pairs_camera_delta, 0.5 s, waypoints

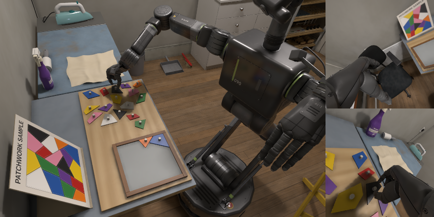R -254 -129 1202, -5 71 71, -84 -41 36, 15, tips 15 26 125, 15 68 126, 6 43 74, -10 41 66, -22 39 60. L 272 87 529, -4 71 70, 80 -40 45, 96, tips 15 12 123, 21 -106 124, 4 -106 125, -13 -107 122, -28 -104 102. Camera 819, 5 -71 -71

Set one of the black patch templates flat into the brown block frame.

R: position x=+1 y=+9 z=+6 grip=-7 thumb thumb_x=+0 thumb_y=+6 thumb_z=+0 index index_x=+0 index_y=-6 index_z=+0 middle middle_x=+0 middle_y=+0 middle_z=+0 ring ring_x=+0 ring_y=+0 ring_z=+0 little little_x=+1 little_y=+0 little_z=-1 | L: position x=+0 y=+0 z=+0 rotation rx=+0.1 ry=+0.0 rz=+0.0
